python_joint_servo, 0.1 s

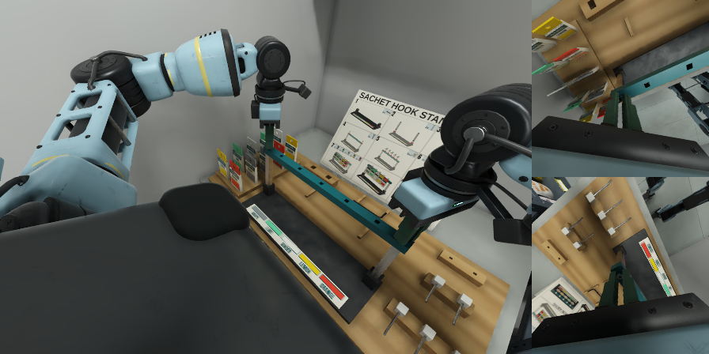R joints 116 0 -84 82 -84 97 -169, 445 74 1077, 1 0 -100, -94 33 -1, 8. L joints 136 72 -108 101 99 -96 168, 445 444 1078, 0 0 -100, -64 -77 0, 8. Torso joints 464. Base. Head 51 41. Camera 129 66 1389, 47 58 -66, 78 -63 0
right.servo_j([2.027, 0.006, -1.469, 1.430, -1.471, 1.687, -2.941])
right.gripper.move(0.008)
left.servo_j([2.367, 1.262, -1.885, 1.763, 1.727, -1.672, 2.938])
left.gripper.move(0.008)
torso.move(0.464)
base.move(0.000, 0.000, 0.000)
head.move(0.895, 0.724)

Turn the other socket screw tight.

right.servo_j([2.031, 0.005, -1.473, 1.429, -1.467, 1.684, -2.750])
right.gripper.move(0.000)
left.servo_j([2.353, 1.264, -1.868, 1.763, 1.723, -1.676, 2.747])
left.gripper.move(0.000)
head.move(0.894, 0.724)
